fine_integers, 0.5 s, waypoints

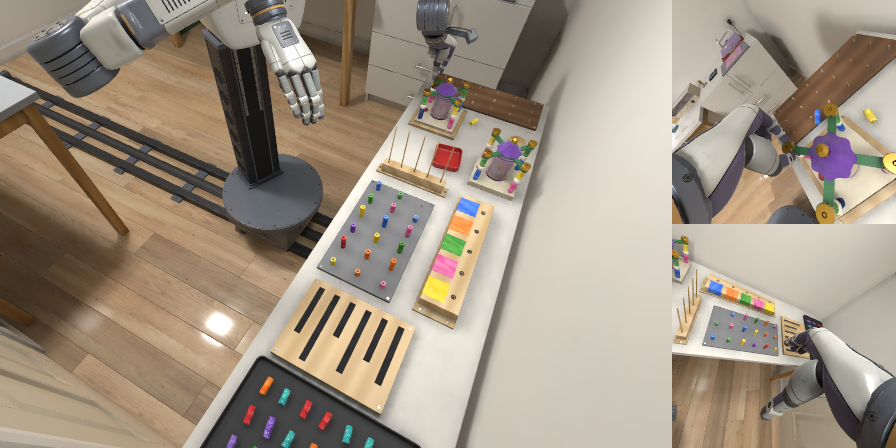R 504 -149 1088, 0 0 -100, 100 0 0, 96, tips 15 -12 123, 21 106 124, 4 106 125, -13 107 122, -28 104 102. L 429 384 918, 1 0 -100, 26 -97 0, 7, tips 15 -32 124, 15 -62 125, 7 -45 63, -10 -43 56, -22 -42 51. Base. Camera 1014 -471 1517, -44 38 -81, 61 79 4
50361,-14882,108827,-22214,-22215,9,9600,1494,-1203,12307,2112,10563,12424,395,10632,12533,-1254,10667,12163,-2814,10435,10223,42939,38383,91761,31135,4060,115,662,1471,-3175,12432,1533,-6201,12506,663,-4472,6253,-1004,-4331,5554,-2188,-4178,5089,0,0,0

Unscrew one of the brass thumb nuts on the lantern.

50375,-14877,108816,-22212,-22212,3,9600,1492,-1201,12307,2112,10562,12425,393,10631,12533,-1256,10666,12164,-2815,10434,10224,42892,38377,91844,31383,739,-18,788,1492,-2956,12440,1527,-6430,12530,658,-4475,6289,-1017,-4360,5529,-2130,-4120,5156,-19,-10,2
